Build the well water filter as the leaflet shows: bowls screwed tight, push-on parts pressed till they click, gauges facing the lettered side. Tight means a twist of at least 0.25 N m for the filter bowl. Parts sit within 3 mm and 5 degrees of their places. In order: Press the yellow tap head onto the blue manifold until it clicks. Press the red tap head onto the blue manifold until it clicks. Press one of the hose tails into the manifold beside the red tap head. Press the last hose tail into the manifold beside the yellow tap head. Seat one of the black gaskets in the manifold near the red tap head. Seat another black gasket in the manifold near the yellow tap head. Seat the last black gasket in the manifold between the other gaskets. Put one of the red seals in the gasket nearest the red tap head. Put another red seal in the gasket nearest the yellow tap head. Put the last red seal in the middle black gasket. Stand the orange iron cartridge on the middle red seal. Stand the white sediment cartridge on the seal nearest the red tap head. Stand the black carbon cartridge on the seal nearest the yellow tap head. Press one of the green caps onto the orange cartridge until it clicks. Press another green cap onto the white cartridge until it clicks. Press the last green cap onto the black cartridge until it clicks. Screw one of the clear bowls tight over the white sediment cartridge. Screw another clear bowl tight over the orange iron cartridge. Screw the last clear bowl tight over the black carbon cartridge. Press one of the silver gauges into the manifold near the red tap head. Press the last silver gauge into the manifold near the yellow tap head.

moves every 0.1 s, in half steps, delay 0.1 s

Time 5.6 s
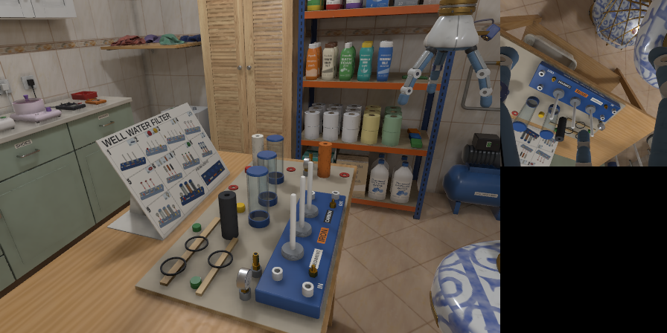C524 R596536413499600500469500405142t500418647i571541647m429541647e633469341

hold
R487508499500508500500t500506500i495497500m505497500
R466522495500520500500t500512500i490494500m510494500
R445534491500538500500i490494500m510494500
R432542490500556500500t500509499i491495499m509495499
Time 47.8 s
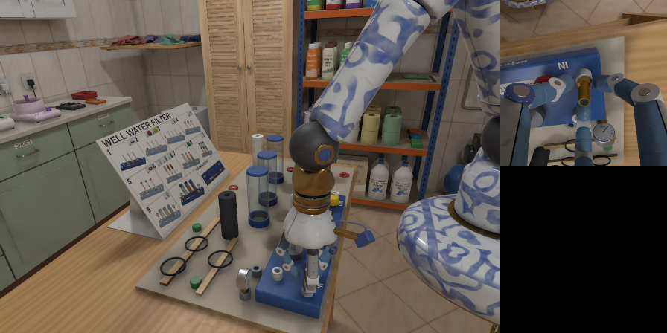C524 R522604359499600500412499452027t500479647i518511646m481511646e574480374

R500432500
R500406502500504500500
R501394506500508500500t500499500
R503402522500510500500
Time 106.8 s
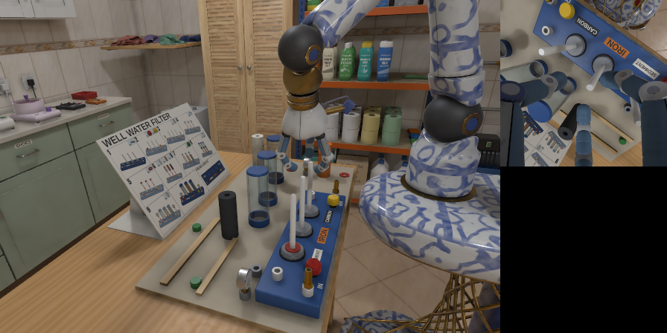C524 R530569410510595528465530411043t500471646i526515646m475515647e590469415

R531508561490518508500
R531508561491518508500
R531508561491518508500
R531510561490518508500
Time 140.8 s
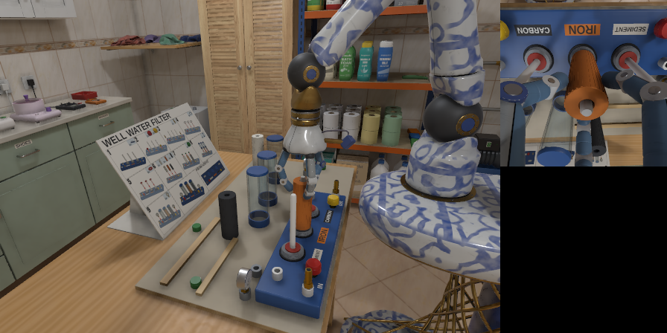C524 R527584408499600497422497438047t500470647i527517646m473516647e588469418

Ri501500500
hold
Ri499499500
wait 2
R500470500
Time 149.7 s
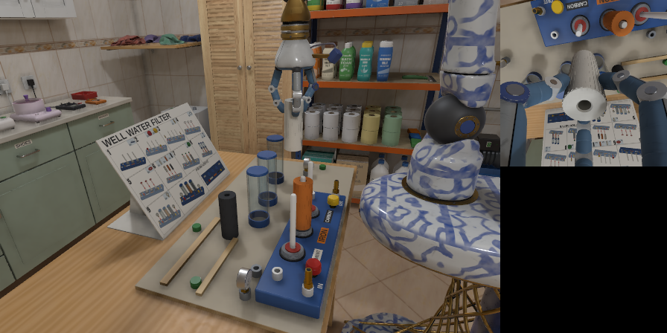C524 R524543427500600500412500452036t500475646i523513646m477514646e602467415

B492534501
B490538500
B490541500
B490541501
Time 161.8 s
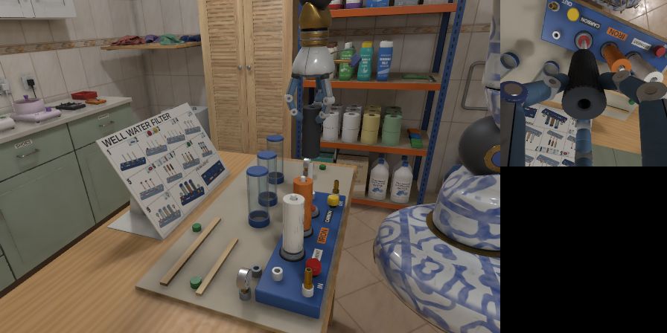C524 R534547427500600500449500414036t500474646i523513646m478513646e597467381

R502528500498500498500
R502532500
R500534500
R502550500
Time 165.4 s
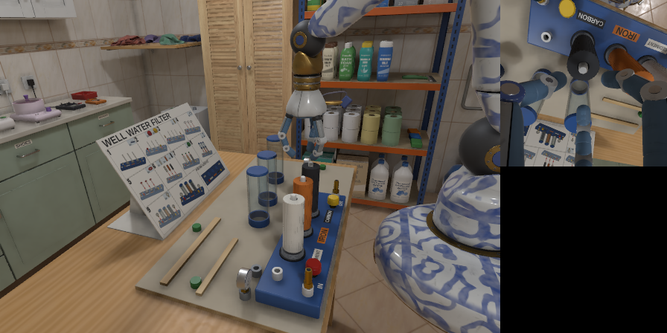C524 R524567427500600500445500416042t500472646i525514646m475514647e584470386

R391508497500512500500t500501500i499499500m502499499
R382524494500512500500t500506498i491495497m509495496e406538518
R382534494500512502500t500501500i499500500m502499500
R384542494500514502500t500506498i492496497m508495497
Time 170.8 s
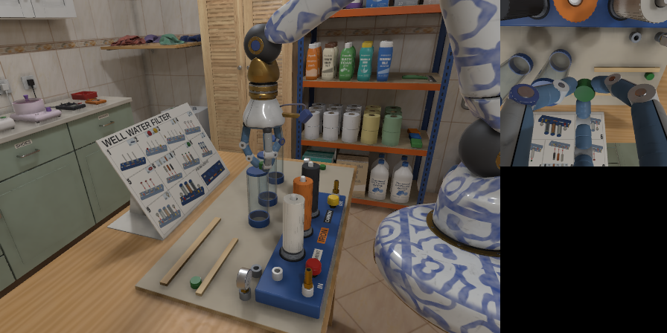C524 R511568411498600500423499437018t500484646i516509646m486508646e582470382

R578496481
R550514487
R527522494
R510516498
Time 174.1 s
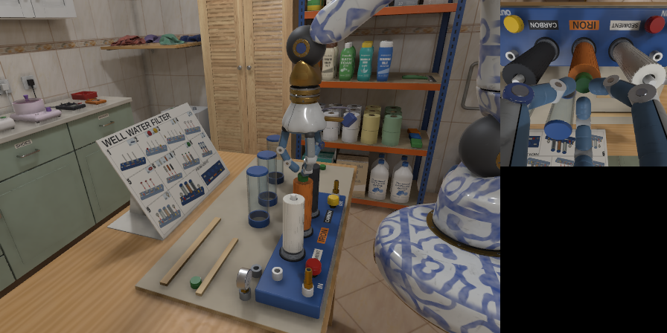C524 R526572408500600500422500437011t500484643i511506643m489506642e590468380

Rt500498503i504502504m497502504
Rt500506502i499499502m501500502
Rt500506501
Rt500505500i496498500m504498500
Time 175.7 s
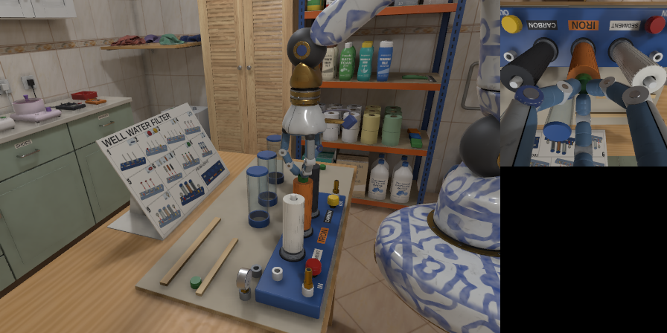C524 R526573407499600500422500437009t500488646i510506645m488506647e590468381

R500492502t500505498i495497498m509495495
R500492502t500500501i501500501m500500499
Rm498501501
Rt500497501
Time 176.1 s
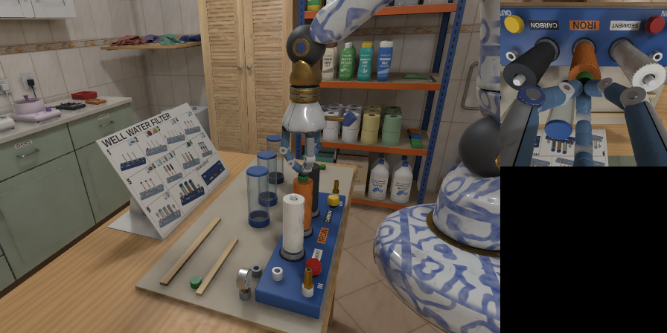C524 R526571408500600500422500437006t500489647i510505646m491505645e590468380

R500500500
R498488498t500494500i505503500m495503501
R493464495500504498500t500489500i510506500m490506500
R481460488497510497500t500488500i511506500m489506500
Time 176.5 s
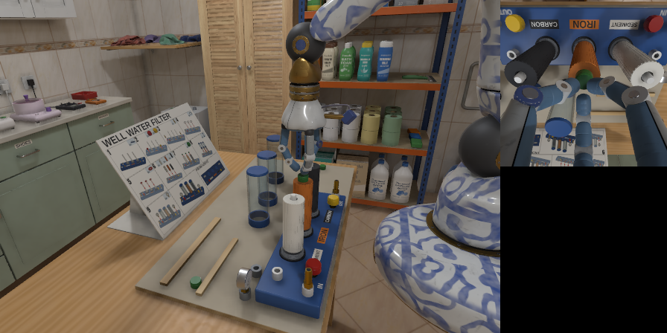C524 R525568407500600500421500438017t500483647i514508646m486508646e591468380

R467476480497514495500
R445504471498524490500
R424534459497536488500
R414558451499542484500m499501500
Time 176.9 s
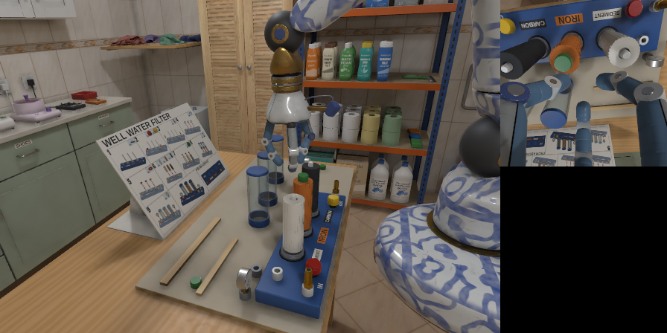C524 R512570399508600497410506457035t500475647i522512647m478512646e579470381

R411572447498546482500
R411580449501548484500
R414584451503548483500e381576480
R416586450503548483500
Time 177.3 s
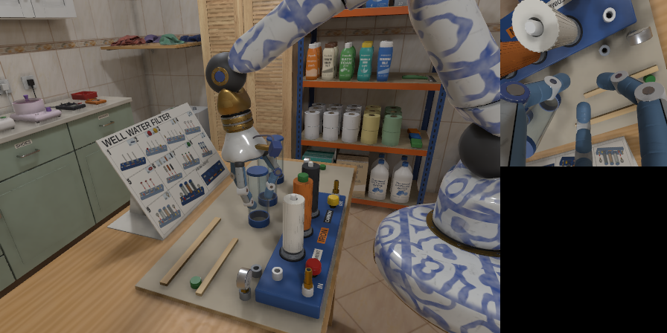C524 R495584389520598493403519487035t500475647i522512647m478513646e552485379

R414586451504548483500
R415586455506548482500
R419586454506546482500
R428576460507536486500
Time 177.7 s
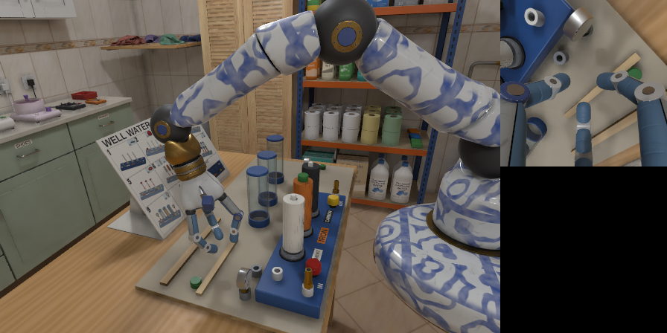C524 R477603379532594488409534523035t500475647i522512647m478513646e530510375

R444560467504522491500
R465538479502510498500
R486516493
hold
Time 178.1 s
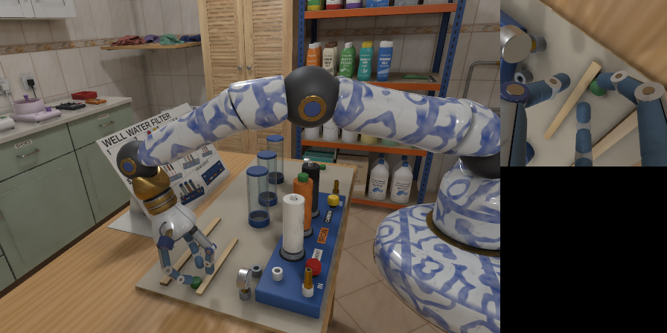C524 R469611374535593487413538533035t500475647i522512647m478513646e523527374

hold
R498512502498502502500
R498526502
R500532502
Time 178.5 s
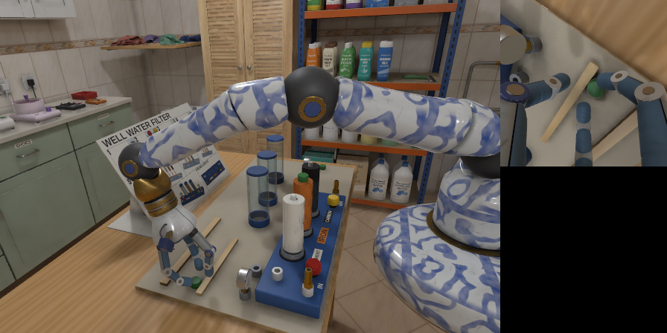C524 R468614374534593486413537533035t500475647i522512647m478513646e522528375

R500528500
R500516500
hold
Ri500501500m500501501
hold
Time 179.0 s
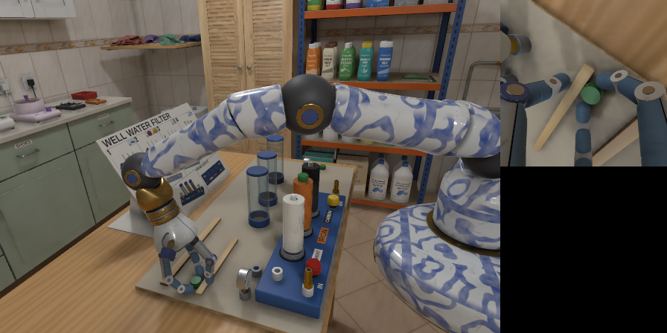C524 R468618374534593486413536533034t500475647i522511646m478512646e522530375

Rt500503500i498501501m501500501
Rt500505500i496499501m504499501
R502502502t500505500i496499500
Rt500505500i495498500m505498500
Rt500504500i494498500m505498500
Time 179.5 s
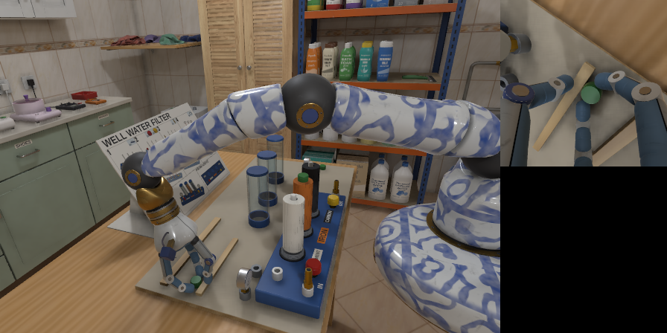C524 R468617375534593487413536533027t500480647i519510647m480511647e522529375

Rt500502499i497499499m503499499
Rt500503498i493497497m507497497
Rt500503498i493497496
Rt500504499i492496497m508496497
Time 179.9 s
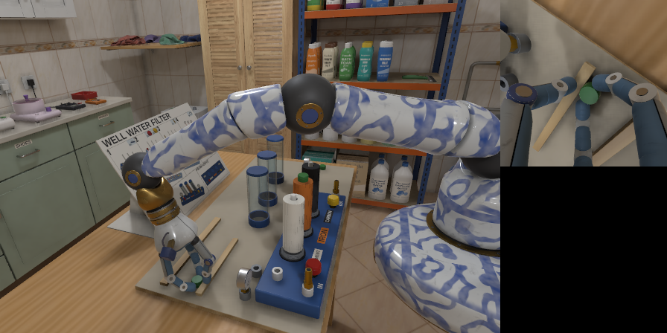C524 R468618375534593486413536533022t500484645i517509646m482509646e522530375

Ri493497497m508497497
hold
hold
R504470499
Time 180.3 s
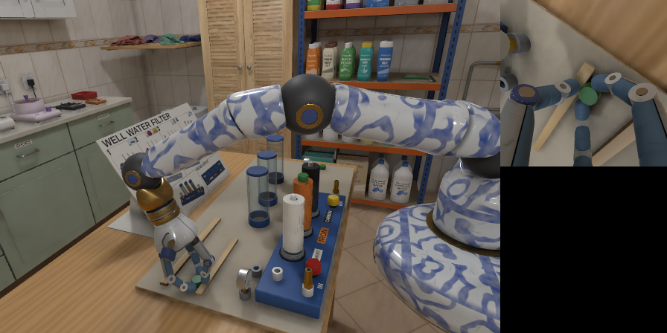C524 R468618375534593486413537533020t500486645i517508646m482509646e522530375

R510438500
R526414505
R539404512
R556402515
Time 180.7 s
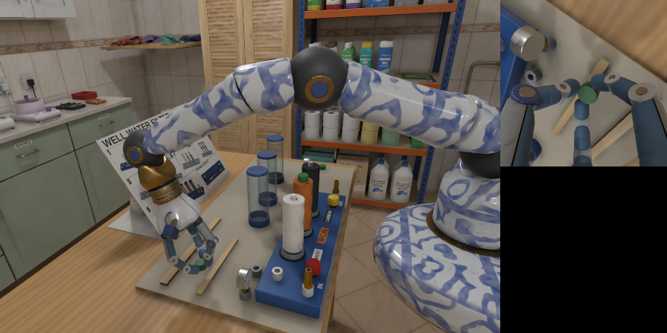C524 R475599376533593486413536533019t500486645i518507646m482508646e528514375

R569408518500500498500
R578414520
R583420523
R589426522
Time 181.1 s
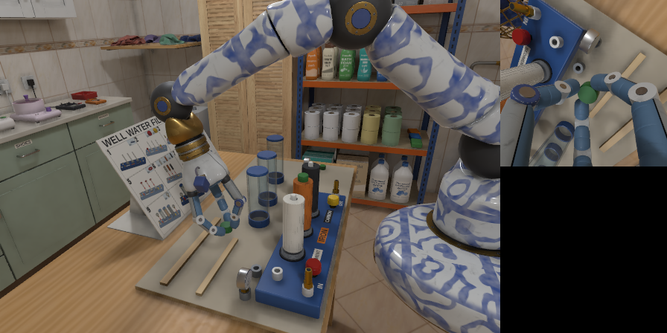C524 R490583380533593486413536533019t500486645i518507646m482508646e543493375

R591430524
R593436523
R593444523
R580462520
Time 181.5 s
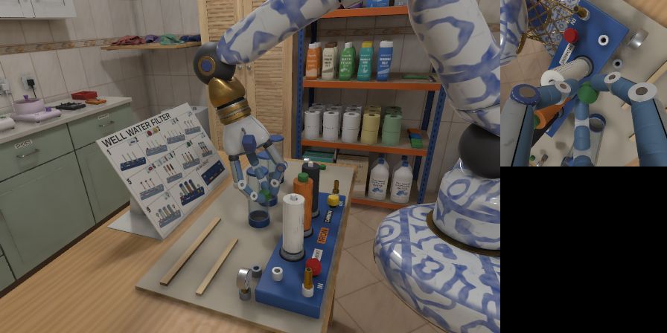C524 R510569384533593486413536533019t500486645i518507646m482508646e561478377

R561482518
R537504512
R522518508
R509516502
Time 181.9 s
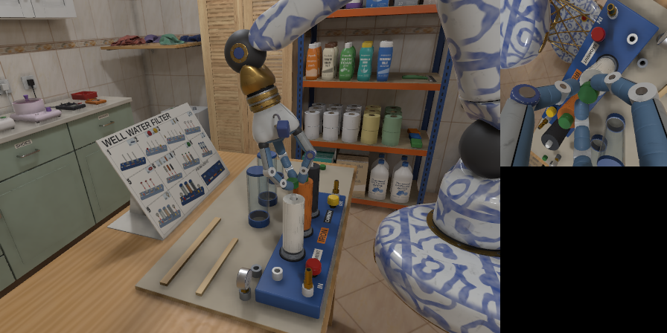C524 R520569387534593486413537533019t500486645i518507646m482508646e568474377

hold
R500500500
hold
R500502502
R498510502
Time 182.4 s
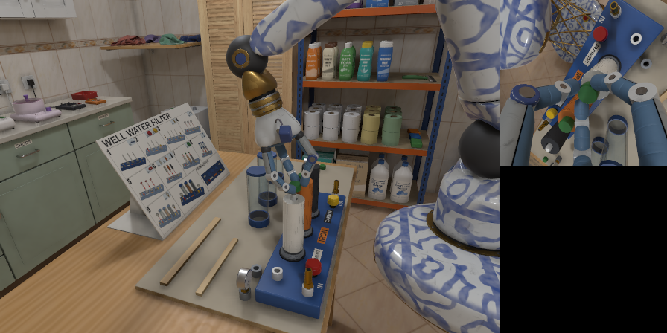C524 R520570387534593486413537533019t500486645i518507646m482508646e568475377

R497518503502500500500
R496520501
R498516500
hold
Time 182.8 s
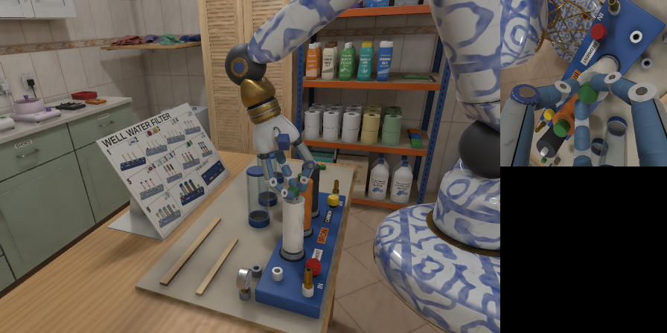C524 R519574387535593487413537533019t500486645i518507646m482507646e565476377

R502502500
Rt500498501i494500499m505500499
Ri495501499m504500499
hold
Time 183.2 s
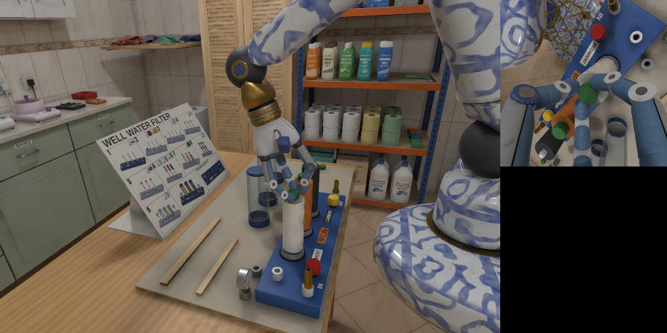C524 R520574387534593487413537533020t500485645i518507646m482508646e566476377

Rt500497500i497501499m502501499
Rt500493501i501503500m499503500
Rt500491501i504505500m496505500
Rt500492501
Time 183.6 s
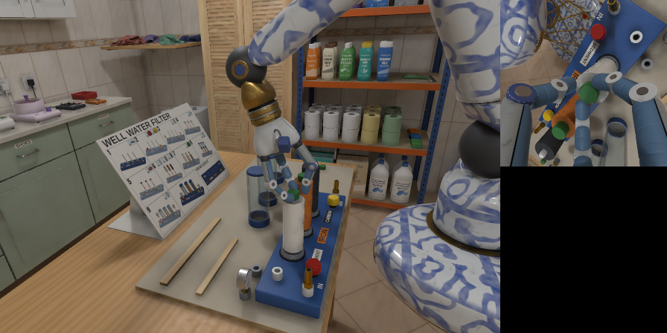C524 R520574387534593487413537533027t500479646i520510647m481510646e566476377

Ri503503500
hold
hold
hold
R500498500504500507500
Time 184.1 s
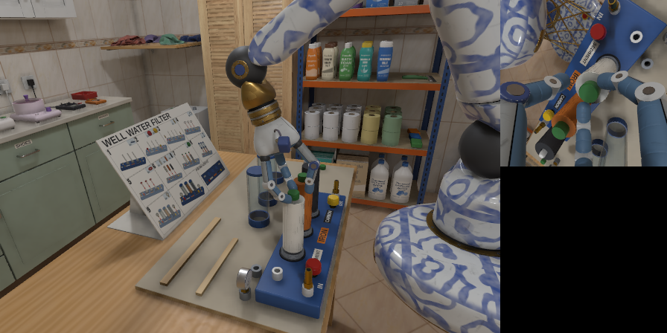C524 R520574387534593487413537534035t500474647i522513647m478513646e566476377

R500494500508500517500
R502492502509500525500
R502492500510500529500
R500490500510500529500
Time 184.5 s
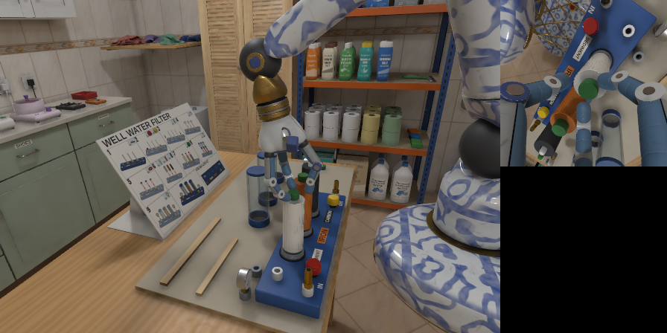C524 R519573388519598493409520535036t500474647i522513647m478513646e576471376

R500490500510500527500
R500492500509500523500
R502494500506500517500
R500498500504500509500
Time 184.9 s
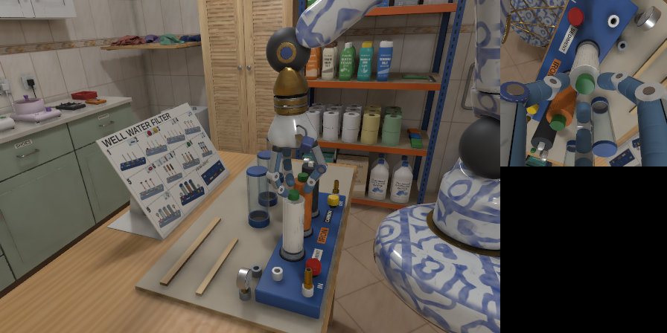C524 R519572388502600499407502536036t500474647i522513647m478513646e587468376

R500500500501500504500
hold
Rt500503500i497499500m502499500
Rt500509500i493496500m507496500
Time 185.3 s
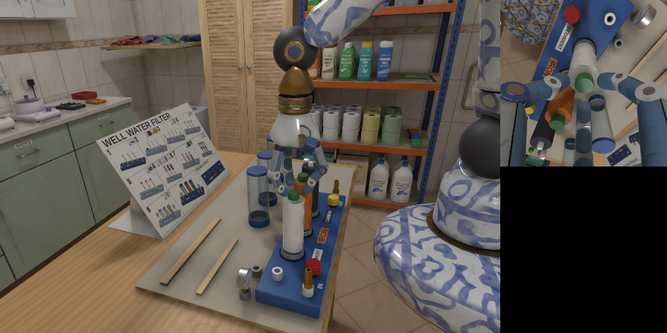C524 R519572388500600500407500536035t500475647i522513647m478513646e588468376

Rt500512500i490494500m510494500
Rt500508500i493495500m507496500
Rt500504498i494497497m505497498
Rt500502500i498499500m501499500
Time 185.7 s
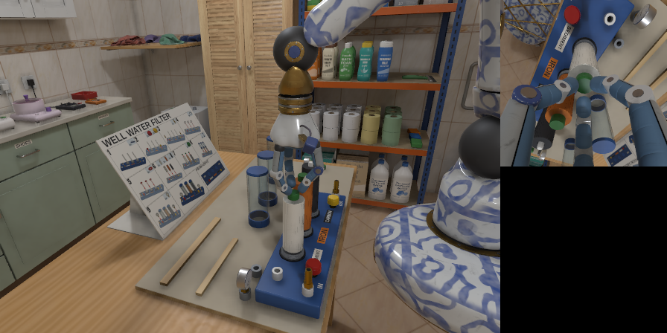C524 R519572388500600500407500536015t500485646i513508646m487508646e588468376

Rt500501500i498499500m501499500
Rt500504499i495497498m504497498
Rt500501500i499499500m501500500
Rt500501500i499499500m501499500
Rt500503499i496498499m504498499
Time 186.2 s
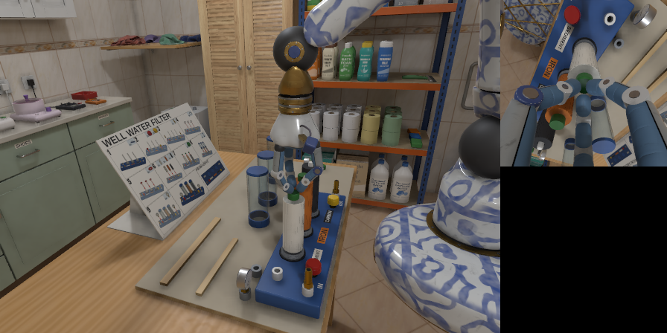C524 R519572388500600500407500536008t500488646i510506646m489506646e588468376

Rt500499501i501501501m499501501
Rt500503499i497498499m503498499
Rt500498501i502501501m499501501
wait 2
R498506502
R498514502502500500500m499500501
R498518502i501501501
